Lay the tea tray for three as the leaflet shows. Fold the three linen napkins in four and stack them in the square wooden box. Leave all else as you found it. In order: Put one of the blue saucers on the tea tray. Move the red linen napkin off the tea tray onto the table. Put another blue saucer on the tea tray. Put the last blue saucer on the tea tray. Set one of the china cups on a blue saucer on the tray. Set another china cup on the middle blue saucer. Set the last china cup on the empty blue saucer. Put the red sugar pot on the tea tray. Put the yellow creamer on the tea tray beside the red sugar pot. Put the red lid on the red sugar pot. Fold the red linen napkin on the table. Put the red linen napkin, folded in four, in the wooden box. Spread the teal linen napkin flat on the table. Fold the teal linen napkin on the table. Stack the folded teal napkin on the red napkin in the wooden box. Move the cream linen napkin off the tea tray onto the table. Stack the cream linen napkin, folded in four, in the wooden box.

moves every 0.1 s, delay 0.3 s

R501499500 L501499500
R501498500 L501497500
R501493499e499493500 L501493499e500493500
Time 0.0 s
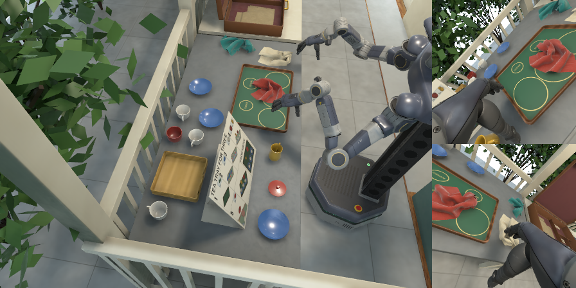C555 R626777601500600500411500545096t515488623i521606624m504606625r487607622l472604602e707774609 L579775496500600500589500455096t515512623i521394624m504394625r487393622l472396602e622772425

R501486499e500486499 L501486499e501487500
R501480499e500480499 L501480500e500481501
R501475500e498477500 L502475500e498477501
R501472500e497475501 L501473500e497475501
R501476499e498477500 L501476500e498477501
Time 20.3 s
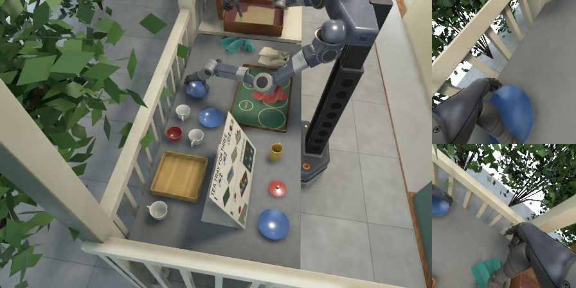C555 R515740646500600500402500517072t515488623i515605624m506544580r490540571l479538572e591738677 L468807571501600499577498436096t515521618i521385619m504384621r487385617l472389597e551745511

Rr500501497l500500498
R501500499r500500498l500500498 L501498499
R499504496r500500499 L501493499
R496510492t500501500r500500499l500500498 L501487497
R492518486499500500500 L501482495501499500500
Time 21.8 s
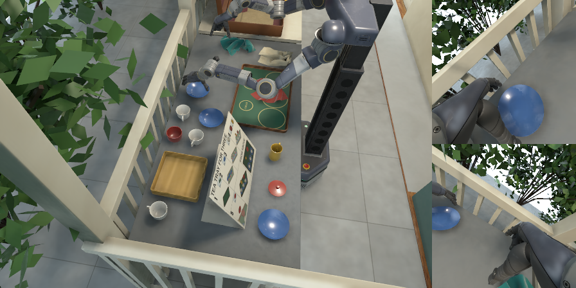C555 R497766623497599486402500520063t515494625i515599626m506544574r490540566l478539560e585748663 L466797561505599513589502454096t515521618i521385619m504384621r487385617l472389597e554747503

R480525472494501502500t500513501i500486501m500500497r500500498l501500498 L499498487505491498500
R480525473494502502500t500501499i500499499m501500500r500499500l501500500 L500499487506491498500
R480525473494502502500i500502498m500500501e489499482 L500499488506492498500
R480525473494501502500t500495498i500506498 L499498487505491498500
R480524473494501502500t500504500i500495500m499500500 L499498487505491498500e503500494
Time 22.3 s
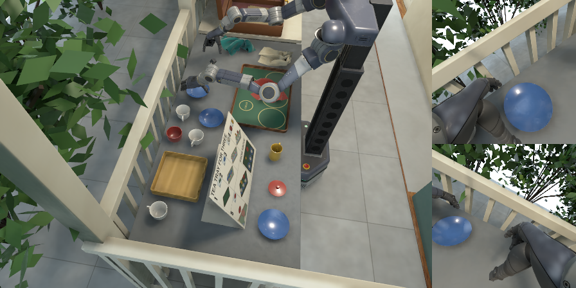C555 R486779608495597477402500521047t515504626i515588627m506544573r490541565l479539559e580750652 L465797555506597523595502469096t515521618i521385619m504384621r487385617l472389597e558750500

R481523475494501502500t500519501i501481501m500500497r500501498l500500498 L500499488505492498500
R483520477495502502500t500502500i500497500m501500500r500501500l500499500 L500499489505492499500
R487515483496502502500t500497499i500505499r500500501 L500499493504494499500
R492508490m500500502l500500501 L500498495502497499500
R497503496499500501500 L501498498501499500500
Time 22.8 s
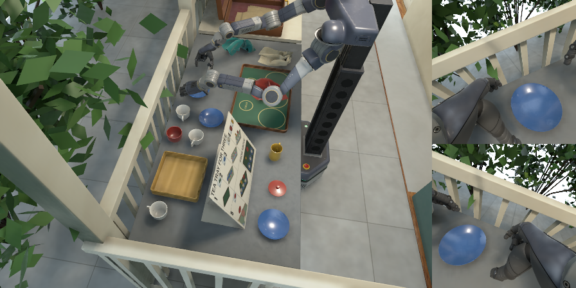C555 R473794592493594466403501523037t515510625i516581626m506544572r490540565l479539558e574749641 L464797548504594535599501486096t515521618i521385619m504384621r487385617l472389597e561752496

R500500499499500501500
hold
hold
hold
hold
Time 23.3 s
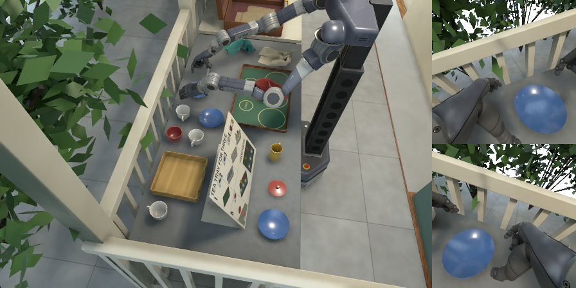C555 R471797589491593464403500524050t515503624i515591625m506544574r490540566l479539560e572748637 L463796547504593537599500489096t515521618i521385619m504384621r487385617l472389597e561752496

R502498501
L502499502
hold
R502499501
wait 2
Li500501500m500502500
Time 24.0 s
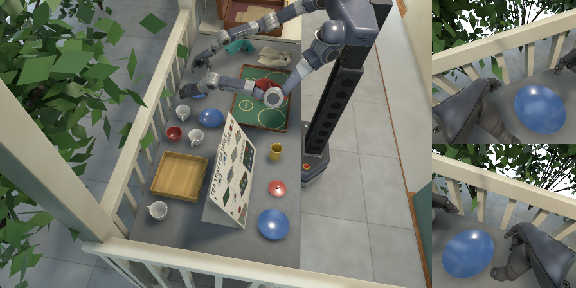C555 R471796589491593464403500524050t515503624i515591625m506544574r490540566l479539560e573748638 L464796547504593537599500489096t515521618i521385619m504384621r487385617l472389597e561752496

Lt500498502i499503502m500520501r500508502l499500500
Lt500495503i496506503m500550491r500541500l501520509
Lt500492505i495507504m501561469r501566479l504554503
Lt500493504i496506503m502547456r502561453l507569476
Lt500495502m502522465r504533451l505547456
Lm501507483r502509471l503518461
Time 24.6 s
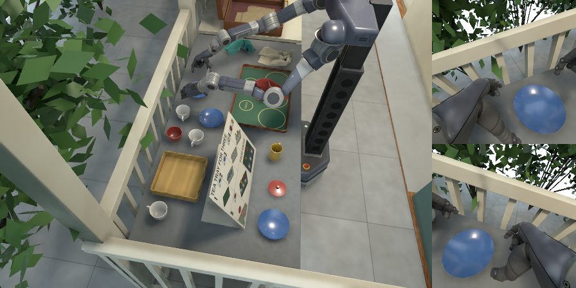C555 R471796589491593464403500524050t515503624i515591625m506544574r490540566l479539560e573748638 L464796547504593537599500489090t515517621i517390622m504434610r486427615l473413607e561752496

Lm501502494
Lm500501498r500500498l501500497
Lr500500498l501500497
Ll501500498
Lr500500499
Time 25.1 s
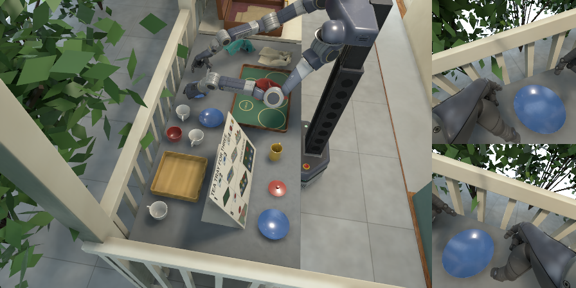C555 R471796589491593464403500524050t515503624i515591625m506544574r490540566l479539560e573748638 L464796547504593537599500489071t515512623i515395624m506457574r490460566l479461560e561752496

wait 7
R501500500 L501501501t500499500i500501500
R501502499499499500500 L501503502t500495501i500504501
R501505498499498500500 L501505503501501500500t500492502i500504501
R501507498498498501500 L501507503502502500500t500484503i500508502m500500498r500499498l500499498
R500508498498498501500 L501508503502502500500t500495500i500501499m500500499r500499500l500499500
R500509498498498500500 L501508504502502500500t500497500i500502499m500500501r500500501
